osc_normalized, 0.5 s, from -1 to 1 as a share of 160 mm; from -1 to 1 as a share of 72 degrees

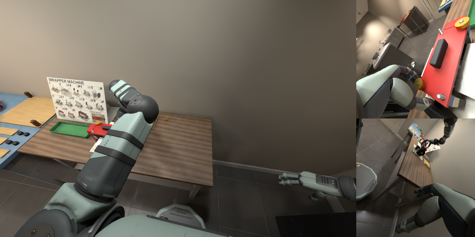R 301 -392 188, -1 0 -100, 42 91 0, 79, tips 13 -7 104, 20 85 106, 5 85 105, -9 34 55. L 429 373 152, 0 0 -100, 91 -41 0, 51, tips 14 -5 104, 19 -69 105, 5 -68 105, -8 -34 55. Base. Camera 133 13 685, 65 12 -75, 18 -98 0

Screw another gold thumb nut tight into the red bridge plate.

[-0.004, -0.003, 0.000, 0.000, 0.000, 0.000, -0.97, 0.000, 0.000, 0.000, 0.000, 0.000, 0.000, 0.000, 0.000, 0.000, 0.000, 0.000, 0.000, -0.005, -0.003, 0.003, 0.000, 0.000, 0.000, -0.11, -0.001, -0.008, -0.001, 0.000, 0.000, 0.000, 0.000, 0.000, 0.000, 0.000, 0.000, 0.000, -0.002, 0.001, 0.001]
